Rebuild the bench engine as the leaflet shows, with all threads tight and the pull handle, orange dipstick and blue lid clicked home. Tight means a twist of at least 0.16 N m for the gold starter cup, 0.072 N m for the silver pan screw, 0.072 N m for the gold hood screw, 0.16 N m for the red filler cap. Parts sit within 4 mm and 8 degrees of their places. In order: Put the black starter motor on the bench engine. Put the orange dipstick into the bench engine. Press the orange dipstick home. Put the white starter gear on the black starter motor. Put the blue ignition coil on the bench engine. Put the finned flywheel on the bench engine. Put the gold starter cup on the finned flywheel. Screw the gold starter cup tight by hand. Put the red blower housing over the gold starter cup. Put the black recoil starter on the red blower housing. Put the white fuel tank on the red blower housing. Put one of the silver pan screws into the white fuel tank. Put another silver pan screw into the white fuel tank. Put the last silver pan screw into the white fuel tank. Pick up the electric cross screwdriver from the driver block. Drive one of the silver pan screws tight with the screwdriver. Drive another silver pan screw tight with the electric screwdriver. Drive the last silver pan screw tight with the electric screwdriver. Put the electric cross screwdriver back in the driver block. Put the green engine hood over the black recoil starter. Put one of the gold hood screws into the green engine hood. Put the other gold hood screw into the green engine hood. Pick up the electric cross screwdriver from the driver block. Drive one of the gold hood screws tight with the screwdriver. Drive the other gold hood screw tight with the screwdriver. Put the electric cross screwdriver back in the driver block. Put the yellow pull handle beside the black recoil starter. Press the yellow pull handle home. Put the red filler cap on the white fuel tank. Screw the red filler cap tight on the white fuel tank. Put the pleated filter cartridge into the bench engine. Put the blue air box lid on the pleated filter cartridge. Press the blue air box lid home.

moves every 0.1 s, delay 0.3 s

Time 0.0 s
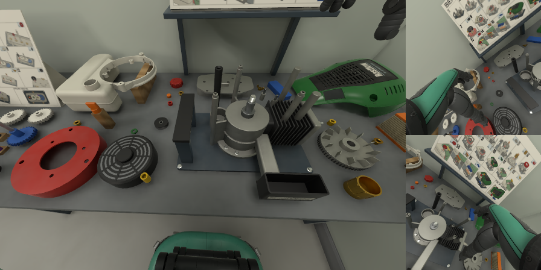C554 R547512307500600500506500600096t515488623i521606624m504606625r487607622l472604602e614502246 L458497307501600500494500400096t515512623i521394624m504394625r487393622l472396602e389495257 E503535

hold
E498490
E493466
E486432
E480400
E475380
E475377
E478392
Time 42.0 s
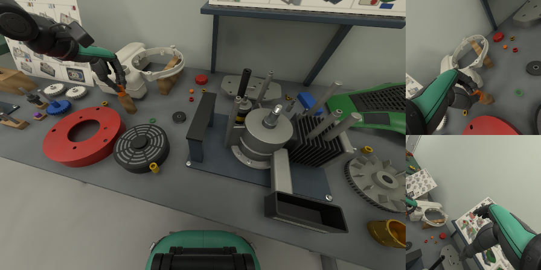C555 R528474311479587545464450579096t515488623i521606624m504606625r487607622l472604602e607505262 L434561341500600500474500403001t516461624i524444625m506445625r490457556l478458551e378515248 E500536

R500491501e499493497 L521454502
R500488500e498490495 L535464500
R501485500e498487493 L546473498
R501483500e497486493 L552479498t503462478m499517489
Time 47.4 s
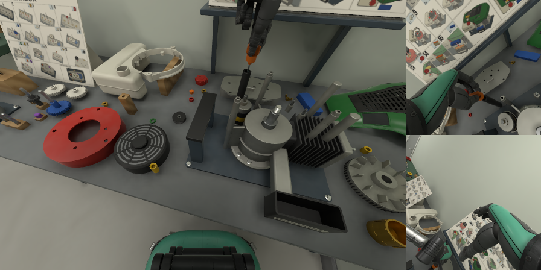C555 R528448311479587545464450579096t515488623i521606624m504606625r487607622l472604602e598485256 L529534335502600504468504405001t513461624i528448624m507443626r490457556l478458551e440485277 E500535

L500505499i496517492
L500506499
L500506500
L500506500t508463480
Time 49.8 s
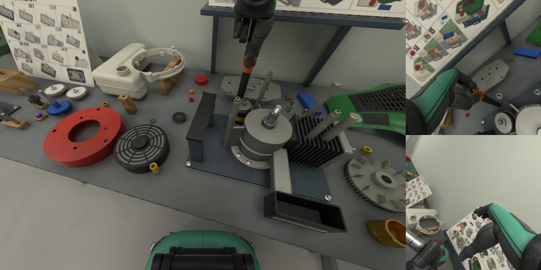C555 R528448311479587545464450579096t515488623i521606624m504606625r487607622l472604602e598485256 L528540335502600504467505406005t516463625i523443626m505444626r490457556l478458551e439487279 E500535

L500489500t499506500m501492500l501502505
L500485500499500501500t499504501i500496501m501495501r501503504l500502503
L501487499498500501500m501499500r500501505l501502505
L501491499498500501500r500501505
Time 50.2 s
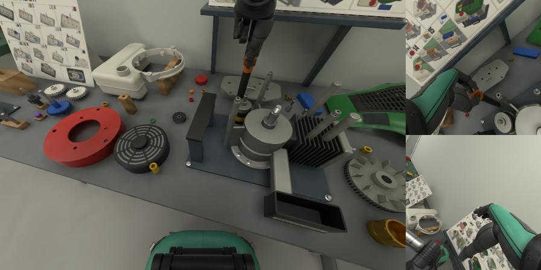C555 R528448311479587545464450579096t515488623i521606624m504606625r487607622l472604602e598485256 L529540334502600504467504406009t516465624i523441625m505441625r490457556l478458551e439487279 E500535

L501496499497500502500l501501504
Lr500500502l500500502
Lr500500501l500500501
Lt500498499i500502499r500500501
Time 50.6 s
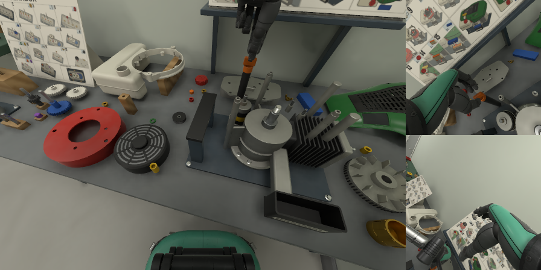C555 R528448311479587545464450579096t515488623i521606624m504606625r487607622l472604602e598485256 L529535334501600502467502406021t515471625i523435626m506435625r490460563l478461557e440486278 E500535

Lt500494499i500507499m500504500
Lt500495500
Lm500504500
Lt500497500i500504500m500505500
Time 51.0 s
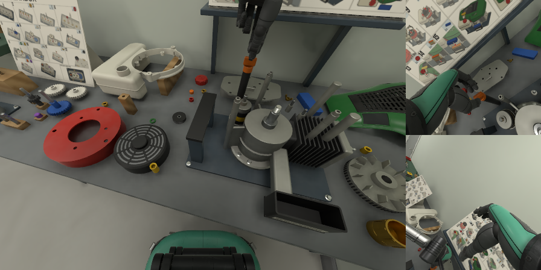C555 R528448311479587545464450579096t515488623i521606624m504606625r487607622l472604602e598485256 L529534334500600500467500406020t515470625i523436626m506435625r490460566l478461559e441487278 E500535

Lt500496500i500504500
Lt500495500i500504500m500505500
Li500504500m500505500
Lt500496500i500504500m500505500
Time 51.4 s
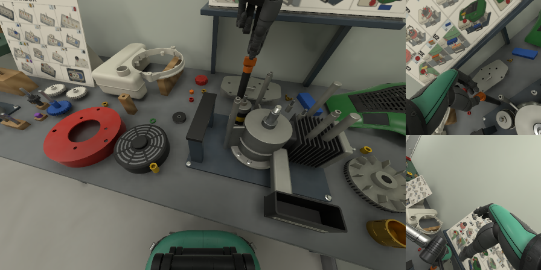C555 R528448311479587545464450579096t515488623i521606624m504606625r487607622l472604602e598485256 L529534334500600500467500406008t515465624i523443625m506441625r490460566l478461559e441487278 E500535

Lt500495500m500505500
Lt500493498i499503499m500503499
Lt502480492i498509496m499509495r500500498l501500498
Lt502478490i497511495m499510494r500500497
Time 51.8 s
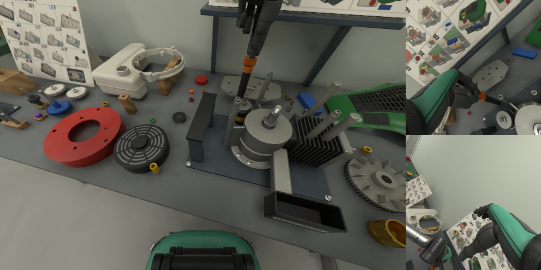C555 R528448311479587545464450579096t515488623i521606624m504606625r487607622l472604602e598485256 L529534334500600500467500406000t516460624i524447625m506446625r490460566l478461559e441487278 E500535

Lt501488496i499506498m499505498r500500497l501499497
Lt500498500i500502500m500500501r500500497
Lt500499499i500502500r500500497l500500498
L500501500r500500497l500500498
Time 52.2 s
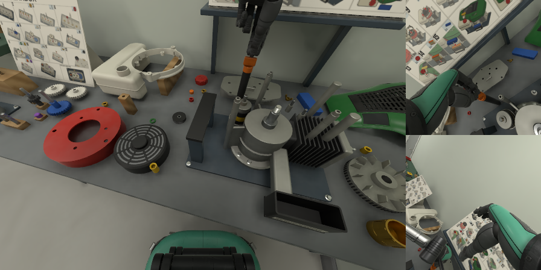C555 R528448311479587545464450579096t515488623i521606624m504606625r487607622l472604602e598485256 L529534334500600500467500406000t515455623i523449625m506450624r490460563l479461557e441487278 E500535

L500503500m500501499r500499498
L500504500
L499504499t500496499
L499506499
L500508500i499502499
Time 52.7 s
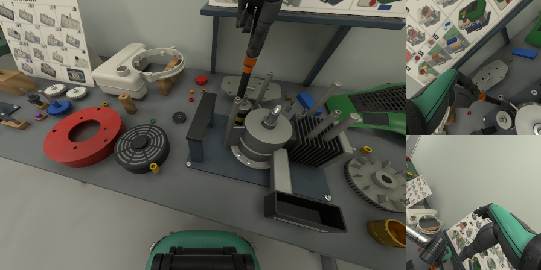C555 R528448311479587545464450579096t515488623i521606624m504606625r487607622l472604602e598485256 L529535334500600500467500406000t515458624i524449626m506449625r490460560l479460555e441487279 E500535

L500510500
L499511500m500501499r500500501
L499513499m500501500
L499515499i500501500
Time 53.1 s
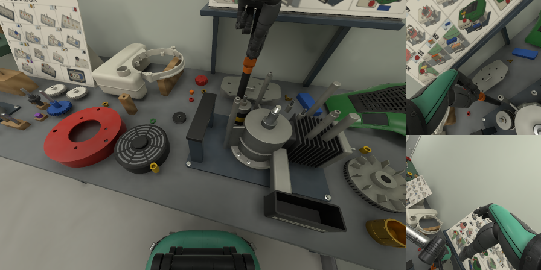C555 R528448311479587546464450579096t515488623i521606624m504606625r487607622l472604602e598485257 L529535334500600501467501406000t515458624i524450625m506449625r490459560l479460554e441487279 E500535

L498516500m500501500
L498518500t500496499
L498520500
L498521499
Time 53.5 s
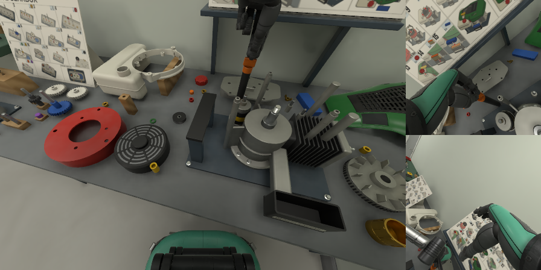C555 R528448311479587546464450578096t515488623i521606624m504606625r487607622l472604602e598485257 L529536335501600502467502406000t515458624i523450625m506450624r490459561l479460554e440487279 E500535

L498523499497500502500
L499525499t500496498e502503502
R500501503 L500501502500500500500i501499500
L500501502t501486494i499503498m500504498l500500501
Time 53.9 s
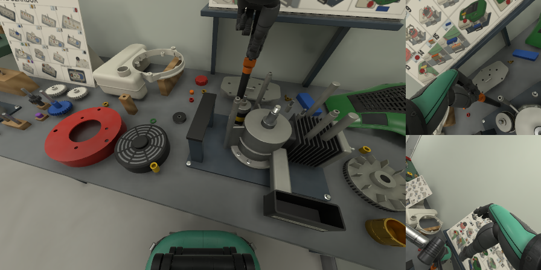C555 R528448311479586546464450578096t515488623i521606624m504606625r487607622l472604602e598485257 L529536335502600502467503406000t515458624i523451625m506450624r490459561l479460554e440488280 E500535

R501500503 Lt504472486i497512494m499512493r500499499
Lt505462478i494518491m498516490r500499498l500499499
Lt504467482i495514493m499513492l500499498
Lt503475487i494510495m499512493r499499498
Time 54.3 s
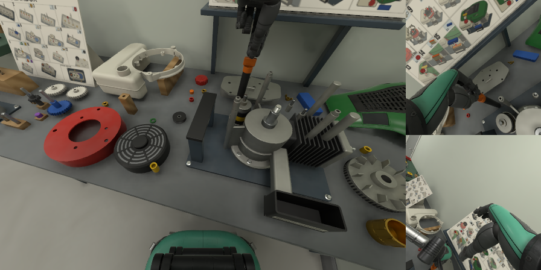C555 R528448311479587545464450579096t515488623i521606624m504606625r487607622l472604602e598485256 L530535335503600503467503406000t515457623i524450625m506450624r490459561l479460555e440487279 E500535

Lt504476487i496512494r499499498l500500498
L499496501t504480489i499510495m500510495r500499497l500499498
L499489500t502488493i501506497m499506497l500499498
L500480500t501496497i502502500m500502500r500499498l500499498
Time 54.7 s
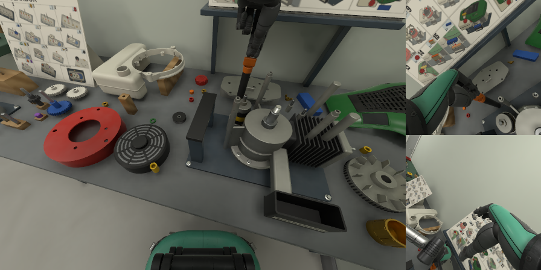C555 R528448311479586546464450578096t515488623i521606624m504606625r487607622l472604602e598485256 L530536335502600503467503406000t514450621i522452624m505451623r490458559l478459554e440487279 E500535

L500473500t499506501i501496502m501497502r500499498l500499498
L501470500r499500500l501500500
L500470500t498505501r500501502l501501502
L500478500r500501504l501502503
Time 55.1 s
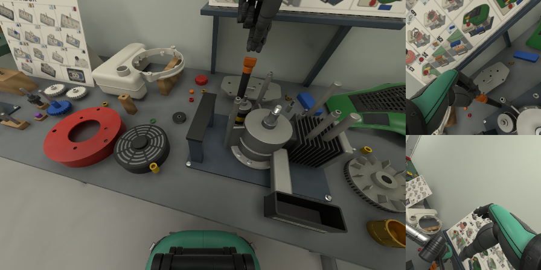C555 R528448311479587545464450579096t515488623i521606624m504606625r487607622l472604602e598485256 L529531335502600502467503406000t515449621i525453624m504451624r490457556l478458551e440486278 E500535

Lr500501503l501501503
Li501498501r500501503
L500500500m499497502l500500502
Lt498505501
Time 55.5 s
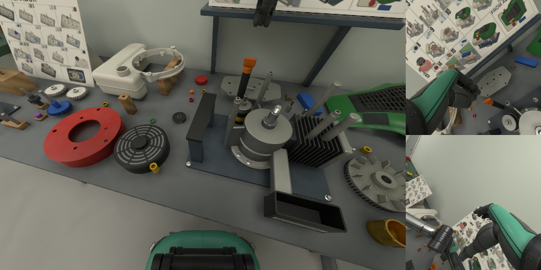C555 R528448311479587545464450579096t515488623i521606624m504606625r487607622l472604602e598485256 L529520335502600502467503406000t515452621i525450625m505451624r490458557l478459552e442484277 E500535

Re497503507 Lt497504500
Re493507515
Re490509520 Lm500499500
Re488510521 Lt499500500i499502499m500501499l501501500
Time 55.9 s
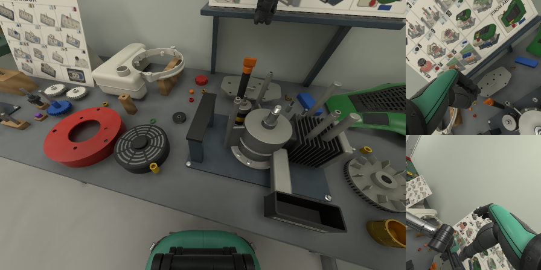C555 R528448311479587545464450579096t515488623i521606624m504606625r487607622l472604602e598485256 L530519335502600502467503406000t515452621i526448626m504450625r490459560l478459554e442484277 E500535

R499500500e487510521 Lt501485493i497509496m500508495
R499500499e485509520 Lt503471484i494516492m499515491r500500499l501500499
Re488506514 Li495514493r500499497l500499498
Lt501482490i498509496m498510494
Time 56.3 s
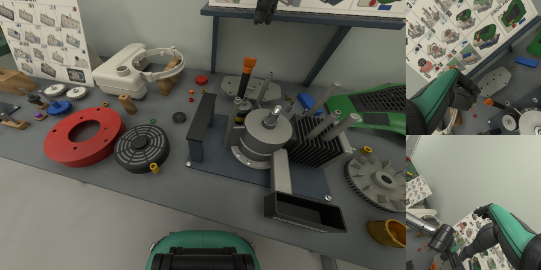C555 R528448311479587545464450579096t515488623i521606624m504606625r487607622l472604602e594488264 L530519335502600502467503406000t513455621i526449626m504448626r490459560l478460555e442484276 E500535

Lt501490494i504506498m494507496r500499497l500499498
Lt501498498i505502500m496503499r500499497l500499498
Lt500507502i503494503m503499502l500499498
R500500500 Lm502499501
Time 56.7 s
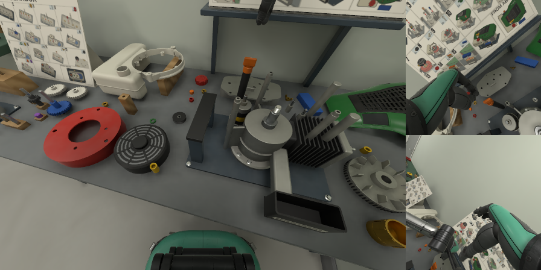C555 R528448311479587545464450579096t515488623i521606624m504606625r487607622l472604602e590491269 L530520335502600502467503406000t512452619i519451625m508447626r490458558l478459553e442484277 E500535

L493500500500497500500t498510503i502494502m501497501r500500501l500500501
L482499501500494500500t498519503i501484503m500488501r500501502l501502503
L467498501500489500500t500528503i501474502m500475501r500502505l501502506e480492492
L454497502499484500500t501526501i499475500m501476499r500502508l501502507e473490488
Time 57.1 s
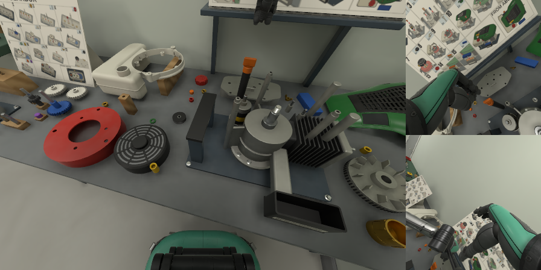C555 R528448311479587545464450579096t515488623i521606624m504606625r487607622l472604602e590491269 L530519335502600502467503406000t513454620i525450626m503447627r490457556l478458551e442484277 E500535

L447497503499481500500t502517500i499483498m502484498e470492488
L446499504500481500500t502507500i498492498l500501503e470497491
L446502505500481501500m501499500r500500502e470506496
L446503507499481501500t501500501m501500500r500500502e472508496
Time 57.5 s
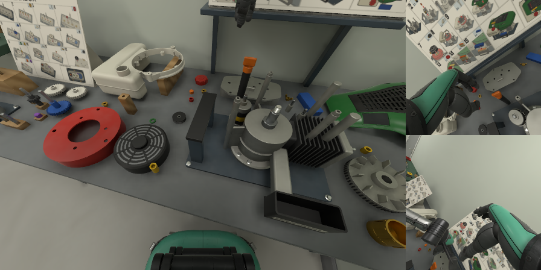C555 R528448311479587545464450579096t515488623i521606624m504606625r487607622l472604602e590491269 L517519336502600502482503402037t512480623i526429628m504426627r490459561l479460556e434482274 E500535

L446504508499480501500i500500499e475505493
L446504507500480501500t501499501e475508495
L446505507500481501500m500501500e475512497
L446507508499481500500t501499501i499500500e477511495
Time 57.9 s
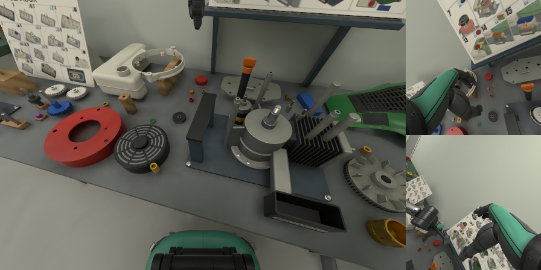C555 R528448311479587545464450579096t515488623i521606624m504606625r487607622l472604602e590492270 L497519338501600503506503400051t514487623i524421626m505420626r490460565l478461559e421483271 E500535

L447508508499481500500m500501499e480508493
L447508507500481501500e482506492
L447509506500480501500e483506492
L447510505500480501500e484507493
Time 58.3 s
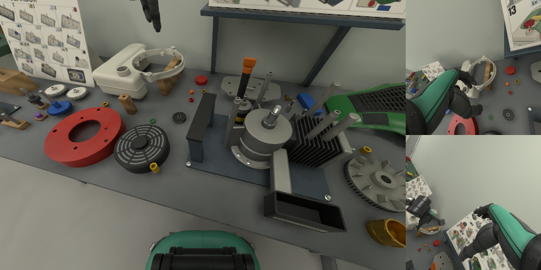C555 R528448311479587545464450579096t515488623i521606624m504606625r487607622l472604602e590491270 L471522342501600502538502407050t515486624i524421625m506421626r490460566l478461559e410487269 E500535

L447511505500481501500e485508494
L447512504499481500500e485509494
L447512503499481500500e486509494
L448513502500481500500e487509494
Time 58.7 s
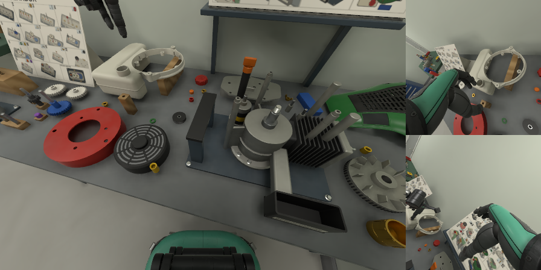C555 R528448311479587545464450579096t515488623i521606624m504606625r487607622l472604602e590491269 L448526345500600502562502422049t515485625i523421626m506422625r490460566l478461559e402490265 E500535

L448514501500480501500e488510495
L448515499500480501500e489510495
L447515498500481501500e489510495
L448515497500481500500e489511495
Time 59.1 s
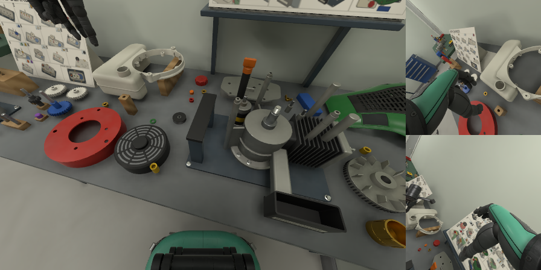C555 R528448311479587545464450579096t515488623i521606624m504606625r487607622l472604602e590492270 L426531347500600501582501442049t515485625i523421626m506422625r490460566l478461559e396494262 E500535

L449515495500481500500e490510495
L449516492500481500500e491509495
L449517490500481501500
L450517489500481501500
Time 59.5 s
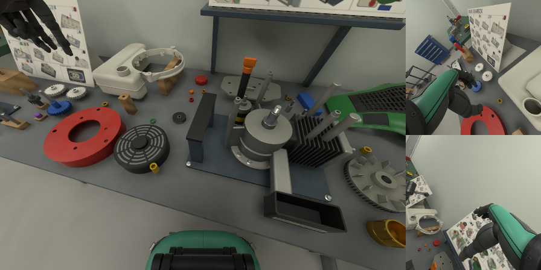C555 R528448311479587545464450579096t515488623i521606624m504606625r487607622l472604602e590491269 L403538346500600501595501468049t515485625i523421626m506422625r490460566l478461559e391498260 E500535

L451518487500480500500
L451518485500480500500
L452519482500481500500e493508495
L453519480500481501500e493509495
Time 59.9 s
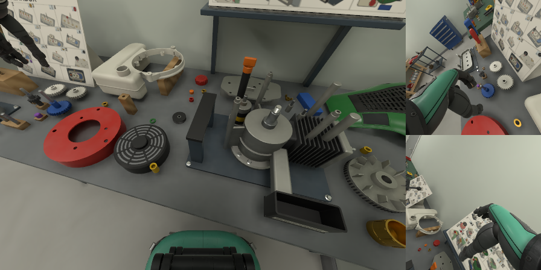C555 R528448311479587545464450579096t515488623i521606624m504606625r487607622l472604602e590491269 L384544343500600501600500492049t515485625i523421626m506422625r490460566l478461559e387503258 E500535

L455518478500481501500e491516495
L455519476500481500500
L456519473500481500500
L458519471500481500500
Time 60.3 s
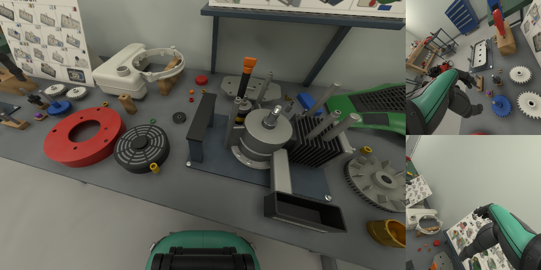C555 R528448311479587545464450579096t515488623i521606624m504606625r487607622l472604602e590491269 L361553336500600500597500524049t515485625i523421626m506422625r490460566l478461559e384507256 E500535

L462518471500482500500
L466516472500483501500
L473513478500487501500
L482508485500491500500
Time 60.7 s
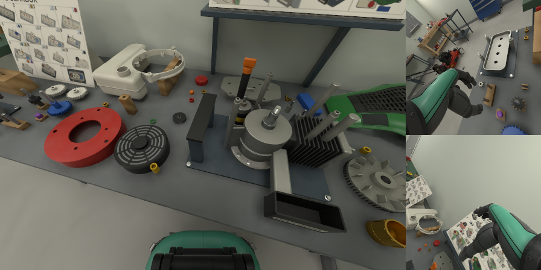C555 R528448311479587545464450579096t515488623i521606624m504606625r487607622l472604602e590492270 L342562325501600500586499550049t515485625i523421626m506422625r490460566l478461559e380514253 E500535

L491504492500495500500
hold
hold
hold
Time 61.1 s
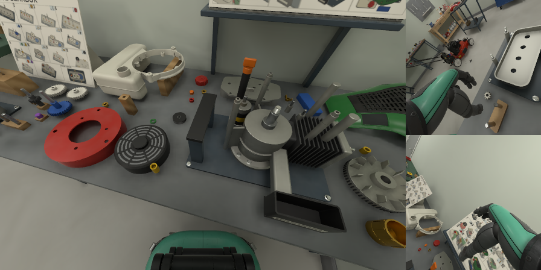C555 R528448311479587545464450579096t515488623i521606624m504606625r487607622l472604602e590492270 L331567316501600500575499567049t515485625i523421626m506422625r490460566l478461559e379518252 E500535

hold
L499509501
L498520501499501500500
L497531501
L496535501500502500500
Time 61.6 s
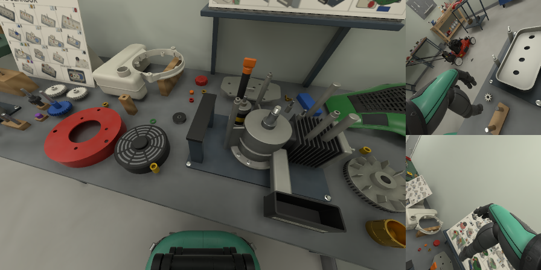C555 R528448311479587545464450579096t515488623i521606624m504606625r487607622l472604602e590492270 L330568315500600500573500568049t515485625i523421626m506422625r490460566l478461559e378518252 E500535

L497528501
L499518500
L501508500
hold
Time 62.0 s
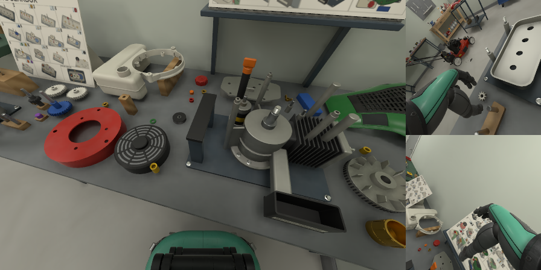C555 R528448311479587545464450579096t515488623i521606624m504606625r487607622l472604602e590492270 L329578315500600499574500567049t515485625i523421626m506422625r490460566l478461559e379522253 E500535

hold
hold
L500500499
L500502500
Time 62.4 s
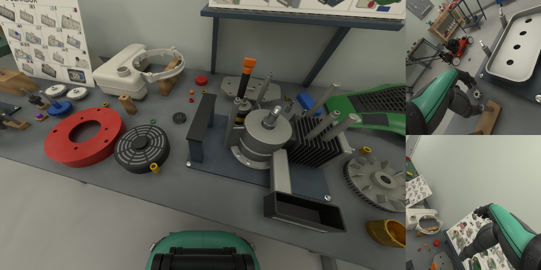C555 R528448311479587545464450579096t515488623i521606624m504606625r487607622l472604602e590492270 L328585316500600500575500566049t515485625i523421626m506422625r490460566l478461559e379523254 E500535

L500504500
L500504500
L500503499
L500503499
L500504500
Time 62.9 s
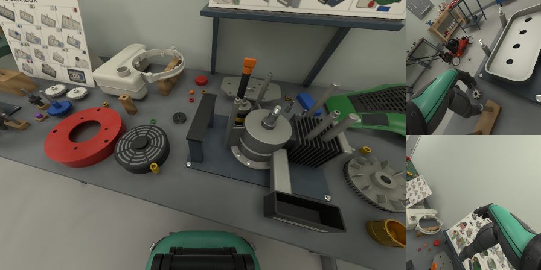C555 R528448311479587545464450579096t515488623i521606624m504606625r487607622l472604602e590492270 L328586316500600500575500566049t515485625i523421626m506422625r490460566l478461559e379524254 E500535

L500500500
hold
hold
hold
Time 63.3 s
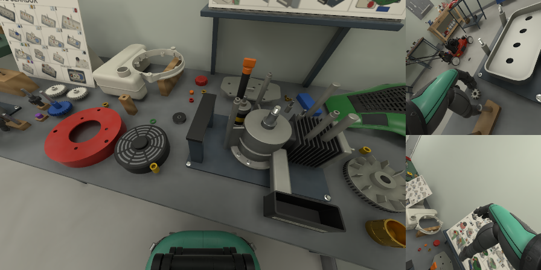C555 R528448311479587545464450579096t515488623i521606624m504606625r487607622l472604602e590492270 L328587316500600500575500566049t515485625i523421626m506422625r490460566l478461559e379524254 E500535

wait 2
Li500501500
L500499500t500495500i500505500m500505501
hold
Lt500495500i500505500m500505500
L500499500t500495500i500506500m500506500
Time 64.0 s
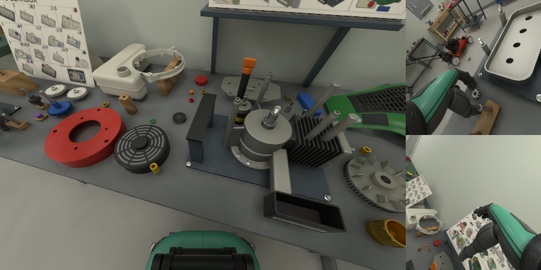C555 R528448311479587545464450579096t515488623i521606624m504606625r487607622l472604602e590492270 L328587316500600500575500566049t515485625i523422626m506422625r490460566l478461559e379524254 E500535

Lt500495500i500506500m500506500
Lt500495500i500506500m500505500
Lt500495500i500506500m500506500
Lt500495500i500506500m500506500
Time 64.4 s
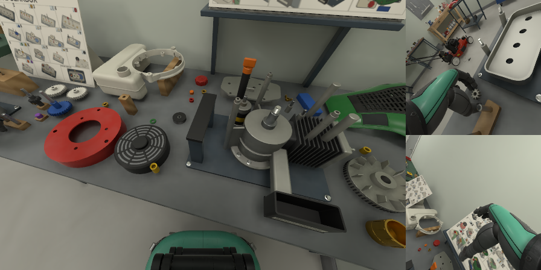C555 R528448311479587545464450579096t515488623i521606624m504606625r487607622l472604602e590492270 L328586316500600500575500566035t515479625i523429626m506429626r490460566l478461559e379524254 E500535

Lt500494500i500506500m500506500
Lt500497500i500506500m500506500
Lt500495499i500503499m500503499
Lt501486496i499506498m500505497r500500498l500499498
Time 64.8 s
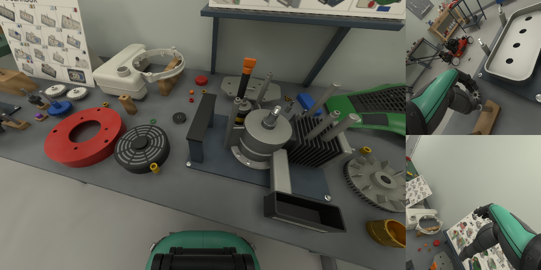C555 R528448311479587545464450579096t515488623i521606624m504606625r487607622l472604602e590492270 L328586316500600500575500566023t515474625i524436626m506436626r490460566l478461559e379524254 E500535

Lt502477492i498508496m500508495r500500497l501500497
Lt502477492i498510496m500509495l501499497
Lt502478493i498512496m500511496r500500497l501499497
Lm500513495r500500497
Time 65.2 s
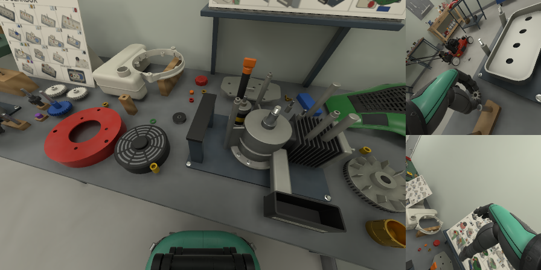C555 R528448311479587545464450579096t515488623i521606624m504606625r487607622l472604602e590492270 L328586316500600500575500566020t515473625i524438626m506438626r490460566l478461559e379524254 E500535

Lm500512495l500500498
Lr500500497l500500498
hold
Lm500510496r500500497l500499498
